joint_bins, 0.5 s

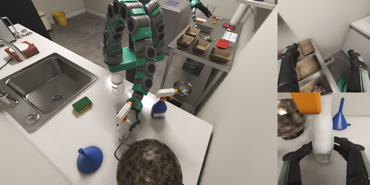R joints -6 11 -3 28 84 -15 49, 743 -355 66, 60 -66 -46, -74 -67 0, 44, tips 0 -31 145, 12 31 146, -12 30 146. L joints 102 -7 27 33 8 22 4, 233 474 293, 84 9 -53, 5 -99 -10, 126, tips 0 75 145, 12 -74 147, -12 -74 147. Camera 996 -427 659, -56 29 -78, 41 91 5

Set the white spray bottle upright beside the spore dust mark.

117 123 126 132 140 127 126 60 128 128 128 128 128 128 128 128 128 128 128 128 128 128 128 128 255 128 128 128 128 128 128 128 128 128
